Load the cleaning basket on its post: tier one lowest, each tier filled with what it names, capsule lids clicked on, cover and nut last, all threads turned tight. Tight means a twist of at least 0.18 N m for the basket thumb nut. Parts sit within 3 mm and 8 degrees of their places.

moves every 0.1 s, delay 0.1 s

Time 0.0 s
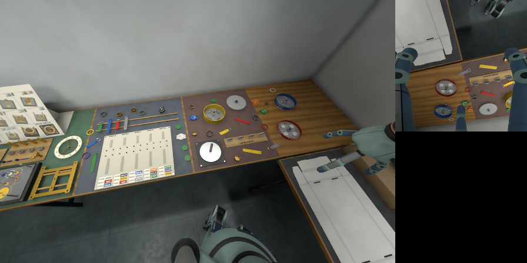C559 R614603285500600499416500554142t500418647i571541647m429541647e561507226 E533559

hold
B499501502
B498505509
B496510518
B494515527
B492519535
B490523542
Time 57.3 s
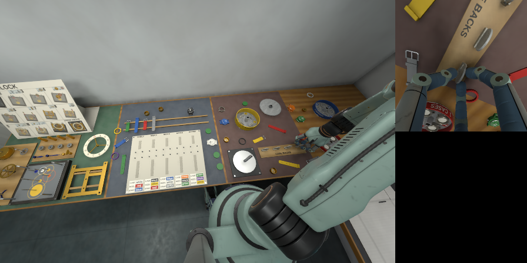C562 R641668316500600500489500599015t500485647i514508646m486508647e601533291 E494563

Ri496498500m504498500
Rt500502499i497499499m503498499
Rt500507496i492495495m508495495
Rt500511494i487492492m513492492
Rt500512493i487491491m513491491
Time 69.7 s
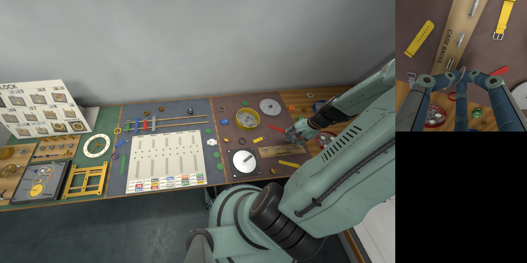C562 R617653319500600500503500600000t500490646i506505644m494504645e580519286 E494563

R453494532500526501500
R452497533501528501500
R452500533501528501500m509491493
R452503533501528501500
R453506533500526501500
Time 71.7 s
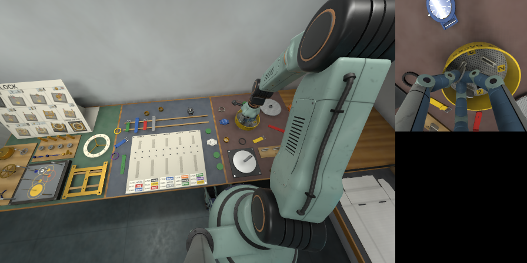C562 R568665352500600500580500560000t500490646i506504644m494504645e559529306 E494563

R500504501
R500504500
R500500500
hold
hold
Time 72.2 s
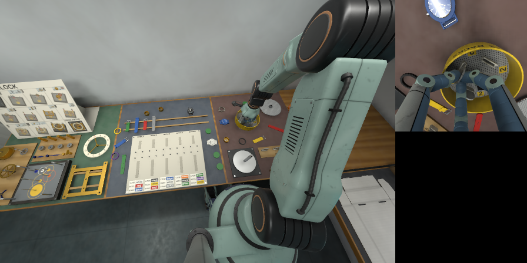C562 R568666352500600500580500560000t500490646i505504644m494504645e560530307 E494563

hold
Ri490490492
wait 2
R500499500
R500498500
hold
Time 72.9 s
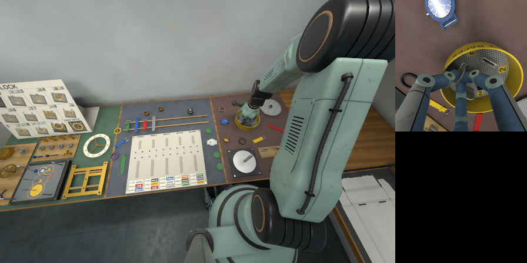C562 R568666352500600500580500560000t500490646i505504644m494504645e560530307 E494563

hold
R500501501
R500502501
R500504500
R500504500
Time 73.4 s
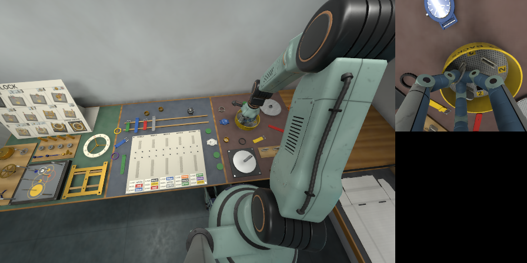C562 R568666352500600500580500560000t500490646i505504644m494504645e560530307 E494563

R500504500t500513493i490489491m506491495
R500504500t500511494i491491493m506493496
R501503500t500505498i496496498m502497499
Rt500499500i501500500m499500500
Rt500497500i502501500m498501500
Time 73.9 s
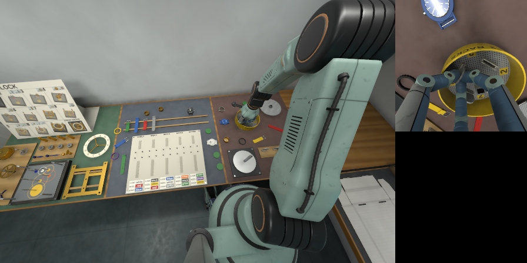C562 R568668352500600500580500560001t500489646i506504644m493504646e560531308 E494563

Rt500497499i503502499m497502499
hold
Ri501501500m498501500
hold
hold
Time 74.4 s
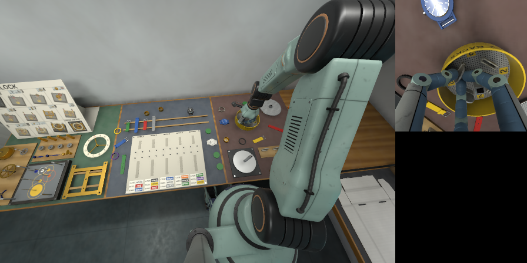C562 R568668352500600500580500560008t500486645i509506644m490506645e560531308 E494563

hold
hold
R501499500t500499501i502500501m498501501
hold
R500500500i503501502m497501501
Ri503501502m498501501
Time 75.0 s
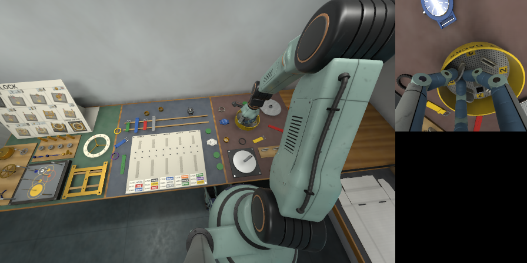C562 R568668352500600500580500560011t500485646i510506645m488507646e560531308 E494563

Rt500499500i503501501
Rm499501500
R500499500t500496500i504502500m497502500
R500491500m497502500
R500482500499501500500
R504477496499506500500
R508477492500513500500
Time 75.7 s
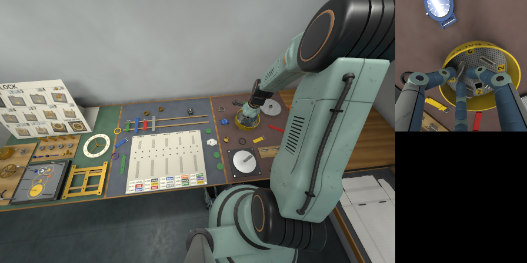C562 R568664352500600500581500559021t500481646i516509646m484509646e560529306 E494563

R516481484500524500500
R523486476500533500500
R526491472500539500500
R527494472500542500500
R527496473499543500500
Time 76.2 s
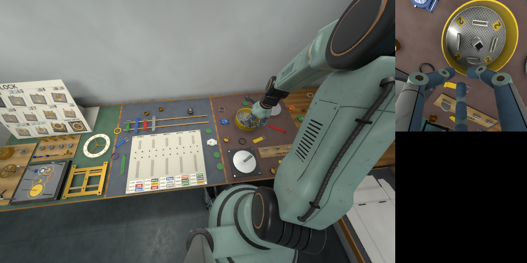C562 R578655343500600500599500514021t500481646i516509646m484509646e563521296 E494563

R526497474499543500500
R525500473499544500500
R525502473500543500500
R526503473500543499500
R527504472500543499500
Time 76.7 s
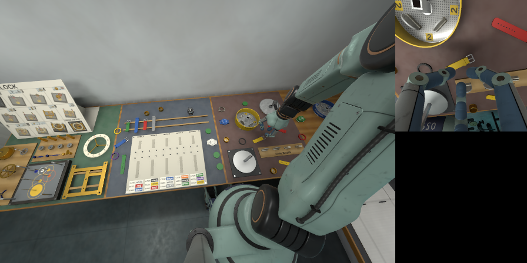C562 R592654328499600500578501437021t500481646i516509646m484509646e569517289 E494563

R528507470499542500500
R529510469499539500500
R524512474500529500500
R517513483500516499500
R508510491499507499500
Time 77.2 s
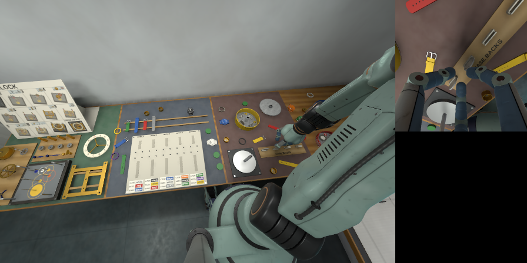C562 R606658313499600501517501401022t500481646i516509646m484509646e578518286 E494563

R503504497
hold
hold
R500509500
R500517500
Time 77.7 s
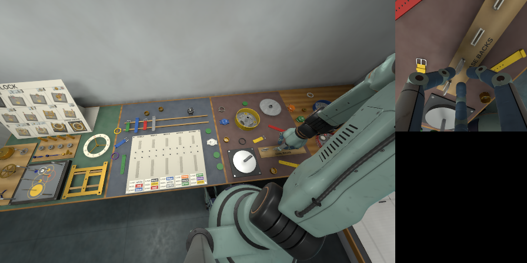C562 R609661311500600500511500401022t500481646i516509646m484509646e581520287 E494563

R501517500500499500500
R500511500
R500505499
hold
R500500500
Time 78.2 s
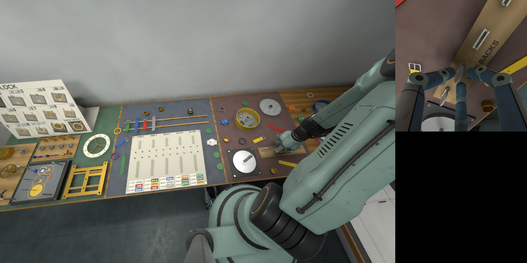C562 R609668310500600500511500401022t500481646i516509646m484509646e584524291 E494563

Rt500504500i496498500m504498500
hold
Rt500504500m504497500
Rt500504500i496498500m504497500
Rt500504500i496498500m504498500
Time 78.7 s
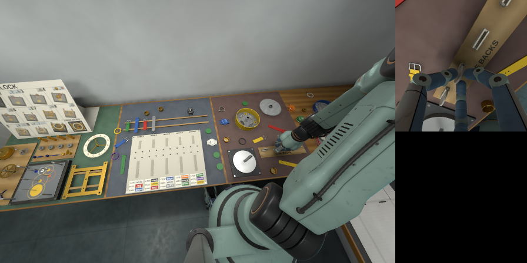C562 R609668310500600500511500401013t500485646i513507646m488507647e584524291 E494563

Ri498499500m501500500
Rt500503498i496497497m505497497
Rt500508496i490494494m511493493
Rt500512494i485491491m516490490
Rt500512494i488492493m512492492
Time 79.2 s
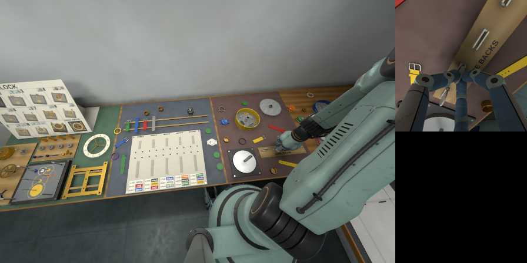C562 R609668310500600500511500401001t500489645i507504644m494504644e584524291 E494563

Ri488493493m511493493
Rm512492492
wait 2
R500494500i489493492
R500486500
R499476501
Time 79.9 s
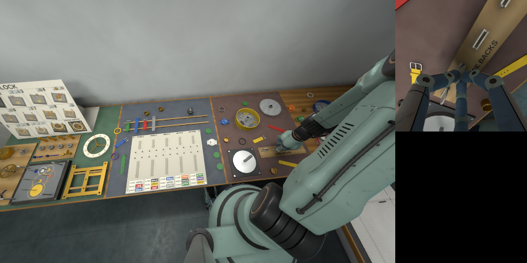C563 R609666310500600500512500401000t500490645i506504644m494504644e584523291 E494563

R497470504500499500500
R492473511500497500500
R486480520500495500500
R478486532500492501500
R472490540500490501500
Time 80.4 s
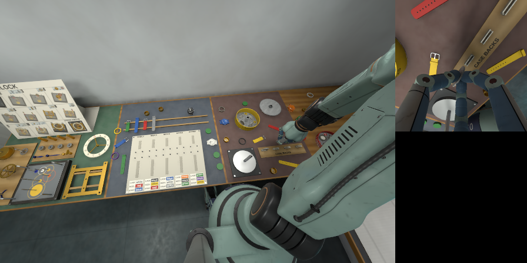C562 R604653317500600500517500401000t500490645i506504644m494504644e575516284 E494563

R469493544500488500500
R468494544500487500500
R469497544501487501500
R469501544501487501500
R469503543500487501500
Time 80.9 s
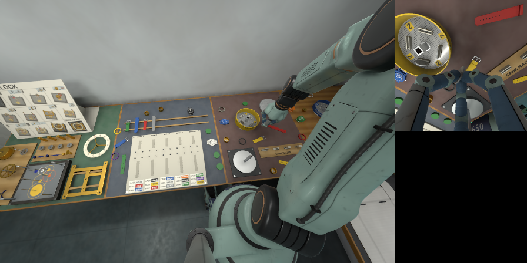C562 R588650340500600500539500408000t500490645i506504644m494504644e567518291 E494563

R469505543500487500500
R471508542501489500500
R473512539501491501500
R480516527501494501500
R488521517501496500500
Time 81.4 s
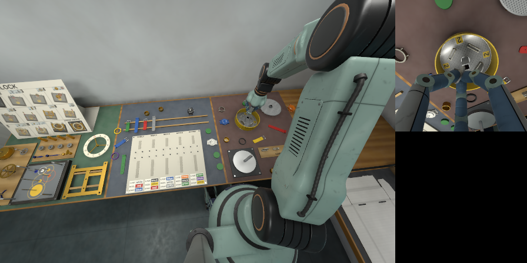C562 R572654362500600499557499418000t500490645i506504644m494504644e561527303 E494563

R495524508501498500500
R498523503
R500514500
hold
hold
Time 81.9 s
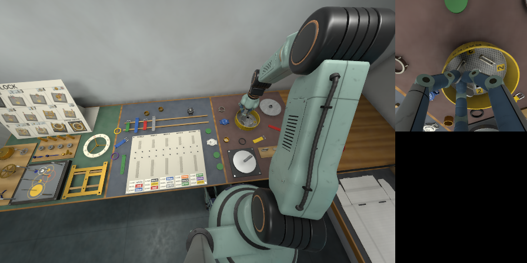C563 R570664365500600500560500420000t500490645i506504644m494504644e560535311 E494563

R500500500
hold
R501502500
R501503500
R501504500
R500504500
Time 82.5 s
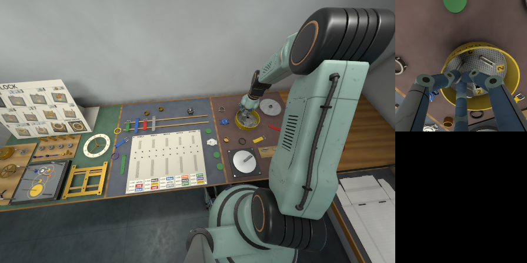C562 R570665365500600500559500420000t500490645i506504644m494504644e560535311 E494563

R500504500
R500504500
R500504500
R500504500t500508496i492495495m509494494
Rt500503498i497498498m503498498
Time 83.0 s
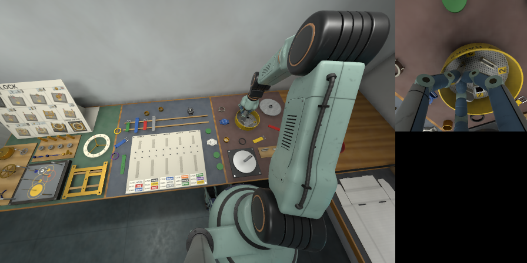C562 R570667365500600500559500420000t500490645i506504644m494504644e561536312 E494563

Rt500499500i501500500m499501500
Rt500497500i503501500m497502500
Ri503501500
Ri502501500
R500500499m498501500
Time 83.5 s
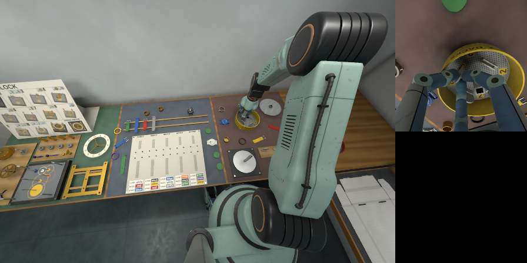C562 R570668365500600500559500420006t500487646i508505644m492506645e561537313 E494563

Rt500499500i503502501m497501501
R501499499t500498501i504502502m496502502
hold
Rm497501501
Rt500499500
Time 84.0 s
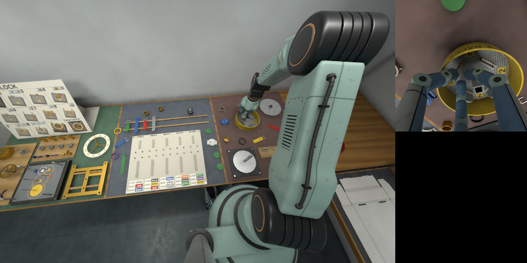C562 R570667365500600500559500420014t500485646i513507646m488508646e561536312 E494563

Ri501501500
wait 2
R500489500t500497500i503501500m497502500
R500479498500498500500
R503476492500489500500
R506479486500478500500
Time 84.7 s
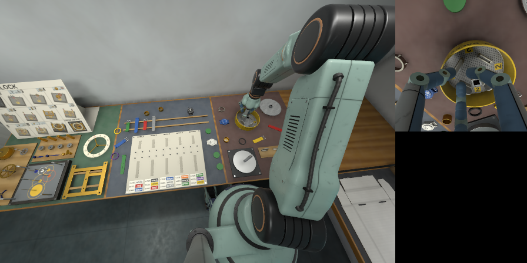C562 R570662364500600500562500422021t500481646i516509646m484509646e560534310 E494563

R509484478499468500500
R512489470499461500500
R513493468500457500500
R513495469500456499500
R512497471499455499500
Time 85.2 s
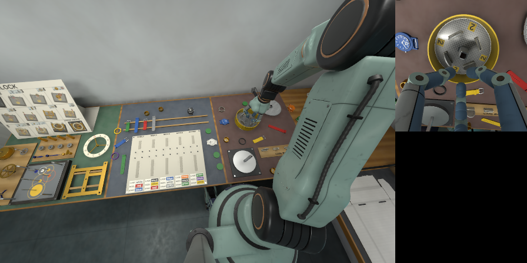C562 R576655350500600500597501478022t500481646i516509646m483510646e562524300 E494563

R511497471499455500500
R511498472499455500500
R512500471500455499500
R511501472500456499500
R511502472499456500500
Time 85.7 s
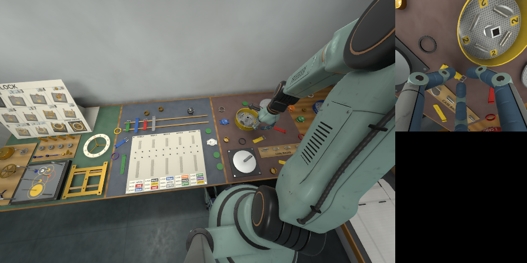C562 R582654334500600500582500558022t500481646i516509646m483510646e564518292 E494563

R512504470499455500500
R513505468499454499500
R514507466500455499500
R514509465500458499500
R511512472499470499500
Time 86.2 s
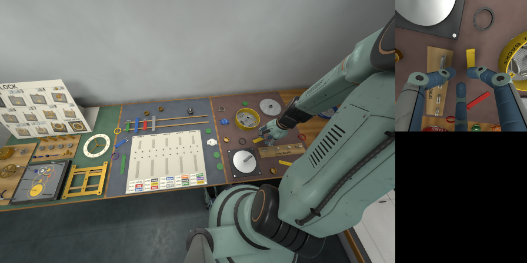C562 R589657317500600501512499599022t500481646i516509646m483510646e568516287 E494563

R508513480499482500500
R504509490499492500500
hold
hold
hold
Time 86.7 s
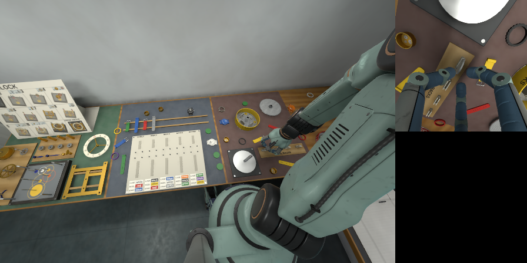C562 R592661310500600500489500599022t500481646i516509646m483510646e572517287 E494563

R500509499
R500517498
R499517499
R499511500
R500505500
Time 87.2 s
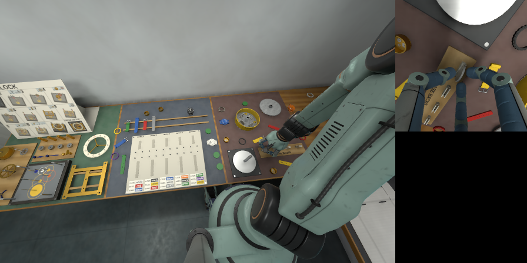C563 R592667309500600499489501599022t500481646i516509646m483510646e574520291 E494563

hold
hold
R500500500t500504500i496498500m504498500
hold
Rt500504500i496498500m504498500
Rt500504500i496498500m504497500
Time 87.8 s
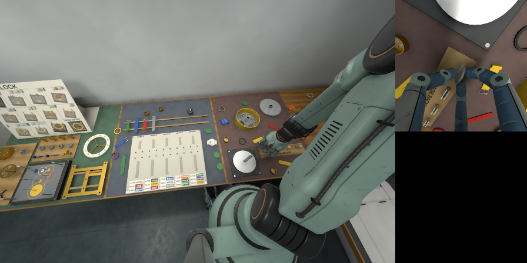C562 R592668310500600500489500599016t500484646i514508646m486509647e575521293 E494563

Rt500504500i496498500m504497500
Rt500501500i499499500m501499500
Rt500504498i494497497m506497497
Rt500509495i488493493m512493493
Rt500513494i484491490m516491490
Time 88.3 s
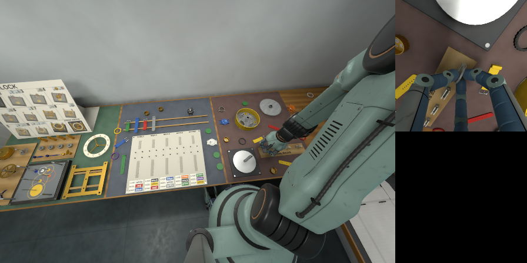C562 R592668310500600500489500599007t500488646i509506646m490506646e575521293 E494563

Rt500512494i488492492m512492492
Ri488492492
Rm512492492
hold
R500499500
R500494500
R500487500
R500477501500498500500
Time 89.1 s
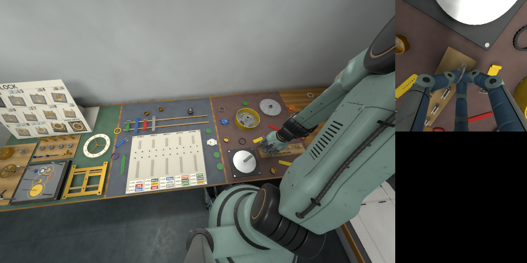C563 R592666309500600500489500599000t500490645i506504644m494504644e575521292 E494563

R499469504500494500500
R497472513500485500500
R496479523500476500500
R495486534500466500500
R493490541500457500500
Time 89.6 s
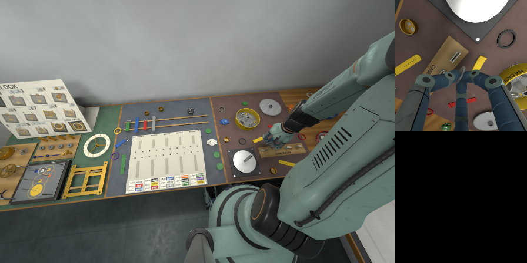C562 R591653315500600500468500595000t500490645i506504644m494504644e568514283 E494563

R493493542500454500500
R493495540500454500500
R493498538500454500500
R493501538500453500500
R494503538501454500500
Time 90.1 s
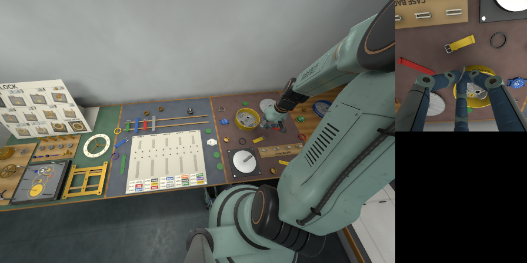C562 R587650336500600500408500539000t500490645i506504644m494504644e566517290 E494563

R494504540501454500500
R493507541500455500500
R493511540500458500500
R495516531501468500500
R496521520501479500500
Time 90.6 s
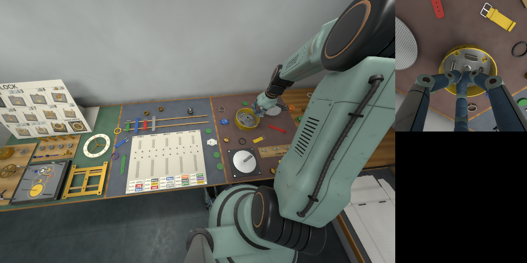C562 R584653358500600499410500457000t500490645i506504644m494504644e566527302 E494563

R498524509501490500500
R500524503
R500514500
R500505499
R500500499
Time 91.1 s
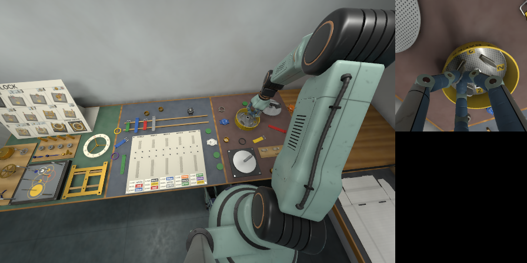C563 R583664364500600500420500440000t500490645i506504644m494504644e567535310 E494563

hold
R500500500
R500502500
R501504499
R501505499
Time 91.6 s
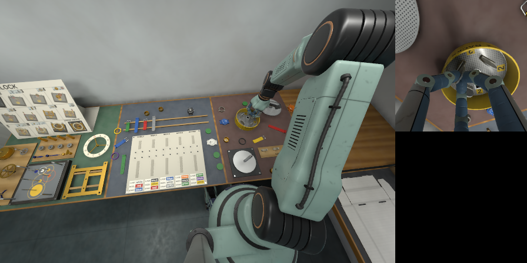C562 R583665363500600500419500441000t500490645i506504644m494504644e567535310 E494563

R500504500
R500504500
R500504500
R500504500
R500504500t500508496i491494494m509494494
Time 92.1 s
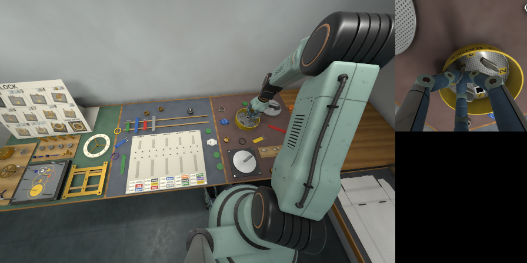C562 R583667363500600500419500441000t500490645i506504644m494504644e567536311 E494563

Rt500503499i497498498m503498498
Rt500499500i501501500m499501500
R499500500t500497500i503502500m497502500
hold
hold
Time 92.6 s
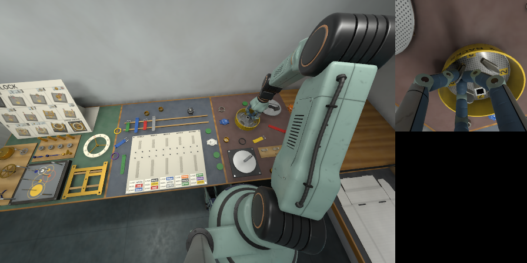C562 R583668363500600500419500441006t500487646i508506645m492506645e567537312 E494563

Rt500499500i503501501m498501501
Rt500498500i504501501m497501501
Ri504501502m496501502
R500499499i503501501
Rt500499501i502501501
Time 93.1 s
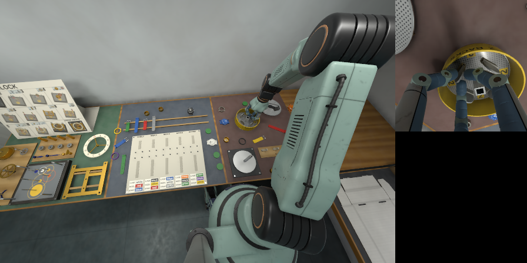C562 R583668363500600500419500441013t500485646i512507646m488507646e567537312 E494563

Rm499501500
hold
Ri501500500
Rm499500500
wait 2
R499489501t500488500i510506500m490506500
R496478502500501500500t500481500i517510500m483510500
R487476505500507500500
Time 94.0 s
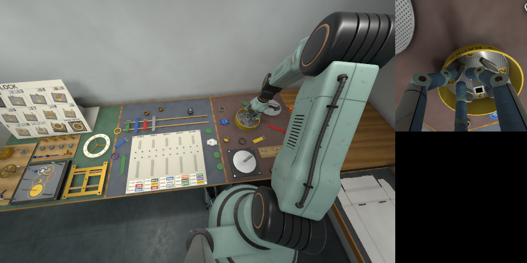C563 R582666363500600500419500441021t500481647i516509646m484509646e567536311 E494563

R479481508500514500500i509505500m491505500
R477488511500517500500t500497500
R477495511500518501500
R477498511500518501500
R477499510500518500500
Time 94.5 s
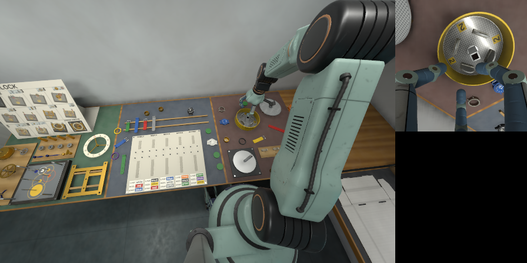C562 R573657367500600500407500462054t500465647i530517646m470518646e561532308 E494563

R477500510500518500500
R477502510500519501500
R476503511500520501500
R476504511500520500500
R476505510500520500500
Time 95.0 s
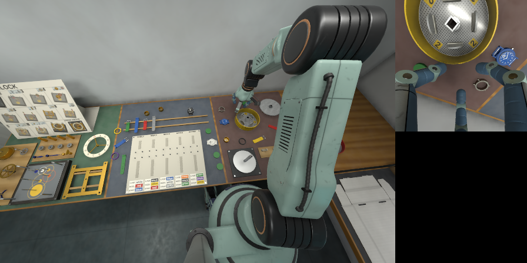C562 R560658373500600500400500497054t500465647i530517646m470518646e555534311 E494563

R477507510500519501500
R478508510500517501500
R479509510500516500500
R480509509500515500500
R483508507500513500500
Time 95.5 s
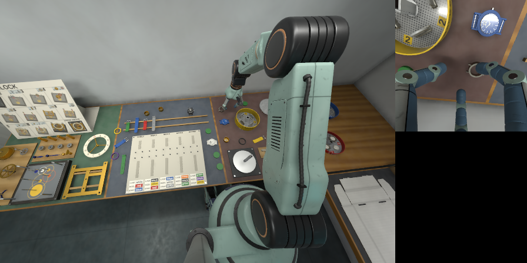C562 R547662378500600500405500531054t500465647i530517646m470518646e549540315 E494563

R486508505500509500500
R490507505501506501500
R491507504501504501500
R492506503500503500500
R495504502
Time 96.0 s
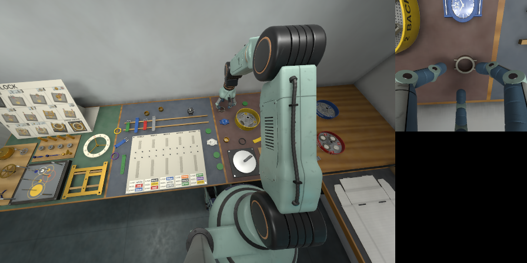C562 R540666382500600500411500546054t500465647i530517646m470518646e546544318 E494563

hold
hold
hold
R500506503500501500500
R499512505500502500500
